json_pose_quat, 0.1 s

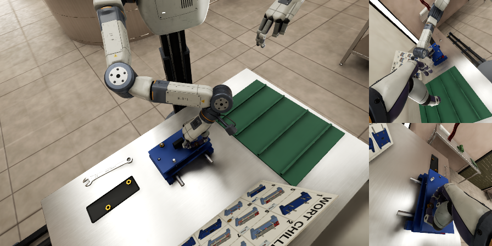R 550 -89 86, 1 0 -100, 8 -100 0, 5, tips 18 32 107, 18 60 108, 6 45 64, -10 42 57, -22 41 52. L 387 243 347, 0 0 -100, -37 93 0, 70, tips 15 -5 125, 24 -89 125, 6 -89 125, -10 -40 66, -22 -40 59. Base. Camera 898 -171 745, -57 9 -82, 29 95 -10
{"right": {"position": [0.550, -0.089, 0.086], "rotation": [0.001, 0.999, 0.038, 0.003], "gripper": 0.005, "thumb": [0.018, 0.032, 0.107], "index": [0.018, 0.060, 0.108], "middle": [0.006, 0.045, 0.064], "ring": [-0.010, 0.042, 0.057], "little": [-0.022, 0.041, 0.052]}, "left": {"position": [0.387, 0.243, 0.347], "rotation": [0.001, -0.188, 0.982, 0.000], "gripper": 0.070, "thumb": [0.015, -0.005, 0.125], "index": [0.024, -0.089, 0.125], "middle": [0.006, -0.089, 0.125], "ring": [-0.010, -0.040, 0.066], "little": [-0.022, -0.040, 0.059]}, "base": [0.000, 0.000, 0.000]}

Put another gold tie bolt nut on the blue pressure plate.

{"right": {"position": [0.551, -0.090, 0.086], "rotation": [0.000, 0.999, 0.045, 0.001], "gripper": 0.000, "thumb": [0.018, 0.033, 0.106], "index": [0.019, 0.056, 0.106], "ring": [-0.011, 0.042, 0.057], "little": [-0.021, 0.041, 0.053]}, "left": {"position": [0.388, 0.243, 0.347], "index": [0.024, -0.090, 0.125], "middle": [0.006, -0.090, 0.125]}}
